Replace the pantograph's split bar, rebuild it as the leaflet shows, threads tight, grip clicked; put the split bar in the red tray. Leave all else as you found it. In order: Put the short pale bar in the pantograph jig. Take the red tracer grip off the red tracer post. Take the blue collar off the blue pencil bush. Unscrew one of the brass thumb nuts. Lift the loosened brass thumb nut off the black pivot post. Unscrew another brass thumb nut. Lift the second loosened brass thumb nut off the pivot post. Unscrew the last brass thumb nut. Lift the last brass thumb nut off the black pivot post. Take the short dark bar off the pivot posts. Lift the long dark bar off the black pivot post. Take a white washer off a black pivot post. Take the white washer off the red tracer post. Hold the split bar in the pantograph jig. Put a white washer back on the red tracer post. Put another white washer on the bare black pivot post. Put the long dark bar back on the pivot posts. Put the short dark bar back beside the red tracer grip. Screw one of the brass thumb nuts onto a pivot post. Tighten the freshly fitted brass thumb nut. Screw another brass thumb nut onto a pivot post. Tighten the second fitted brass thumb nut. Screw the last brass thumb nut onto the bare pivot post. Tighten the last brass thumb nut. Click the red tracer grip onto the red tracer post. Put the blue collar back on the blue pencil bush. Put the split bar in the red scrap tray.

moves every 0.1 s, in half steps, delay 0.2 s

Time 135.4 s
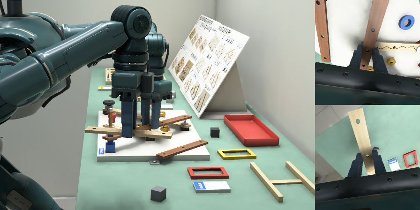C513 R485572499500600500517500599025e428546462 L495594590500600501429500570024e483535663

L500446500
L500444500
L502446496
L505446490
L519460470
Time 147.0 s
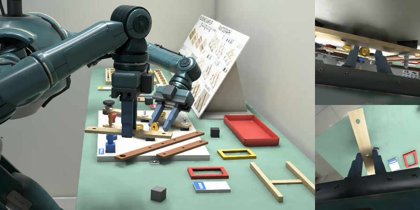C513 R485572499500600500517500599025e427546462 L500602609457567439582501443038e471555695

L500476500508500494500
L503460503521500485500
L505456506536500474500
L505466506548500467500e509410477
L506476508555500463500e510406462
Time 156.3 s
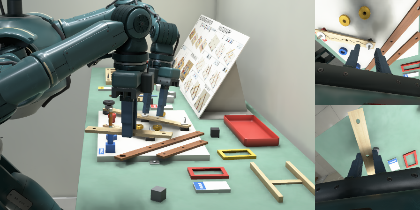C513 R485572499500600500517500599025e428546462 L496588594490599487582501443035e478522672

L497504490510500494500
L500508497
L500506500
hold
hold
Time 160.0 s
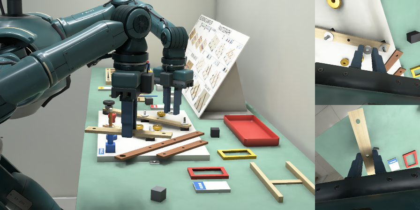C513 R485572499500600500517500599025e427546462 L511596620499600501582501443021e474523683

L500504500
hold
hold
L500500500500500500510
hold
hold
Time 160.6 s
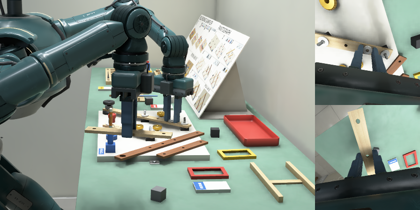C513 R485572499500600500517500599025e427546462 L511600621499600501582501443021e475526683

hold
L500490500
L500474500
L486456496
L462446490
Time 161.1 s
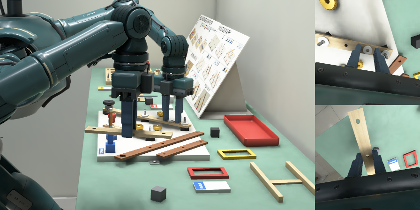C513 R485572499500600500517500599025e428546462 L511600621499600501582501443031e475525683

L436454484e481462508
L412478477e482466507
L400496475e485474505
L394500475e489478499
L396500473e492478494
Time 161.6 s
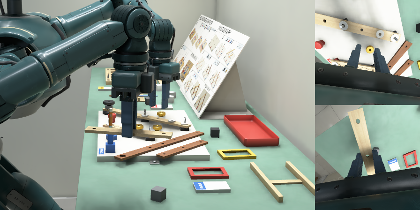C513 R485572499500600500517500599025e427546462 L498589617500600501582500443031e471517685

L397500475e494476484
L414500479e497480481
L439500484e500486484
L462502490e501492489
hold
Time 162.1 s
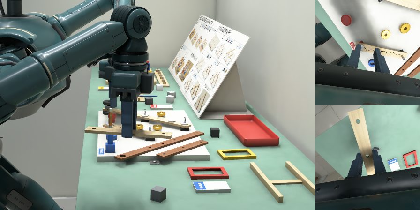C513 R485572499500600500517500599025e428547462 L471589611500600501582500443031e468511682

hold
hold
L500512500
L500526500
L500540500
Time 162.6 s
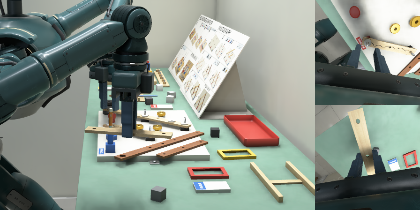C513 R485572499500600500517500599025e428547462 L466589610500600501582501443031e468510681

L502544499
L502538499
L500526500
hold
L500504500
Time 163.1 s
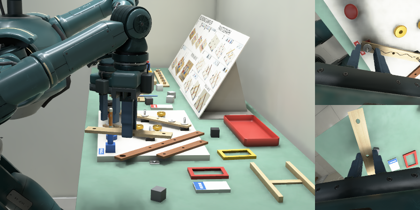C513 R485572499500600500517500599025e428547462 L467598610500600501582501443031e472515678

hold
L500500500
hold
L500500500500500500485
hold
hold
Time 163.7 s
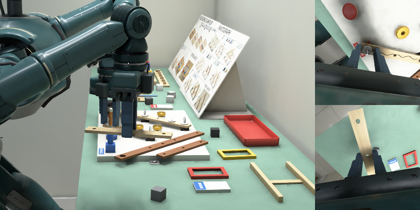C513 R485572499500600500517500599025e428547462 L467600610500600501582501443031e472516678

hold
L500498500
L500488500e494488502
L500476500e491484505
L500468500e488484508
L503466500e488486510
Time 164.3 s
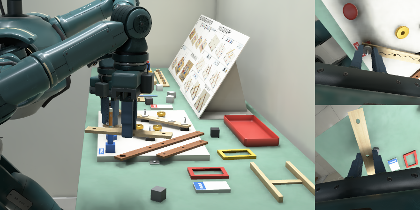C513 R485572499500600500517500599025e428547462 L467599610500600501582501443021e472515678

L518464508e486490520
L540464519e485496529
L564478532e487508537
L582494541e493520538
L591500546e495524534
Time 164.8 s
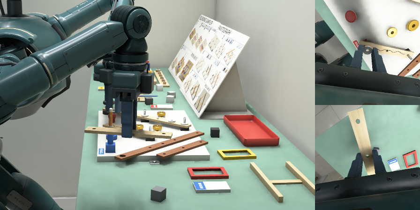C513 R485572499500600500517500599025e428547462 L471590612500600501582501443021e468512683

L593500547e496522527
L591508546e501522520
L585516541e505524512
L555538527e510526505
L520554512e511526501
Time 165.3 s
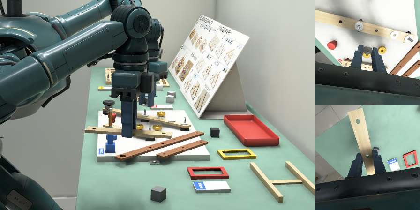C513 R485572499500600500517500599025e427546462 L494589623499600500582501443021e467518691

L504546502
L499530498
L499514498
hold
hold
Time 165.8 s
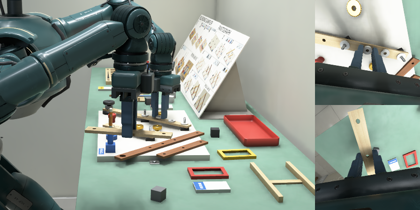C513 R485572499500600500517500599025e427546462 L502600627499600501582501443021e470524691

L500500500500500500517
hold
hold
hold
hold
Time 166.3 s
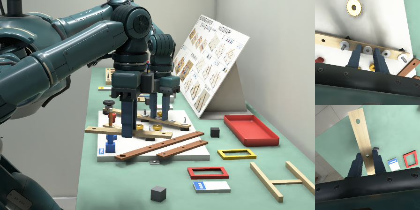C513 R485572499500600500517500599025e427546462 L501600627499600501582501443034e470524691

hold
L500490500
L500472500
L494454490500484500500
L478446471500454500500e493460482
L467456455500426500500e495452470
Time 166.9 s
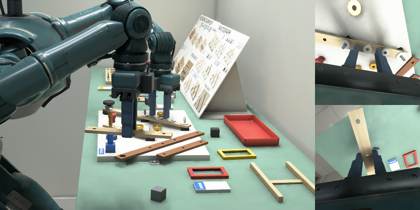C513 R485572499500600500517500599025e427546462 L502598627500600501582501443038e469523691

L459478446500406500500e500458460
L456496443498398501500e504462452
L456500443498396501500e503462448
L456500443500398500500e499460443
L455500441500400500500e496460437
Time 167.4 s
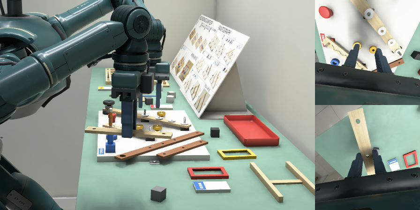C513 R485572499500600500517500599025e427546462 L493589615500600500600500509038e469512683

L460500447498416501500e493466443
L466500458498438501500
L478500471500464500500
L491500487500486500500
hold
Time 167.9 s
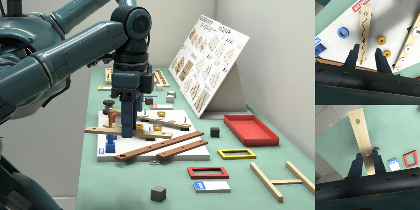C513 R485572499500600500517500599025e428547462 L482589601500600501562500578038e468502667

L501500502498500501500
hold
L500506500
L500520500
L500536500
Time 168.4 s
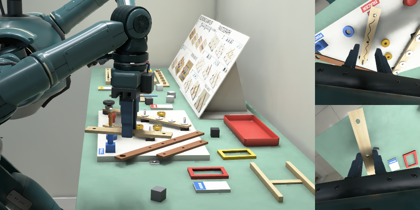C513 R485572499500600500517500599025e428547462 L481589600500600500557500582038e468502666

L501550502
L501550502
L498538501
L500520500e503502492
L500508500
